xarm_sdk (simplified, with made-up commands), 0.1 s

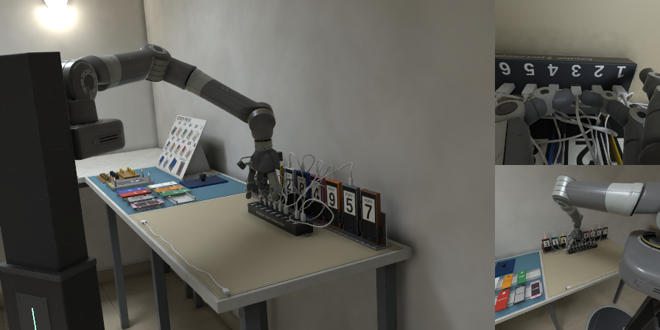R 598 -294 65, 7 1 -100, 59 81 4, 8, tips 0 -17 158, 30 95 176, 0 14 162, -30 94 176. Base. Camera -992 -1081 537, 86 47 -19, 46 -88 -7
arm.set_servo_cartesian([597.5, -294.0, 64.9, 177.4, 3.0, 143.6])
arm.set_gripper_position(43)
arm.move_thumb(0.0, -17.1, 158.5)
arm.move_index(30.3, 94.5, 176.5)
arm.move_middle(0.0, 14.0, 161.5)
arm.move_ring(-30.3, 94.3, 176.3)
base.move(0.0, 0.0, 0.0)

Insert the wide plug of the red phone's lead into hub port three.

arm.set_servo_cartesian([598.2, -291.0, 48.8, 176.9, 2.4, 143.6])
arm.set_gripper_position(0)
arm.move_thumb(0.0, 5.7, 143.0)
arm.move_index(30.3, 93.6, 176.3)
arm.move_middle(0.0, -19.9, 135.7)
arm.move_ring(-30.3, 93.9, 175.9)
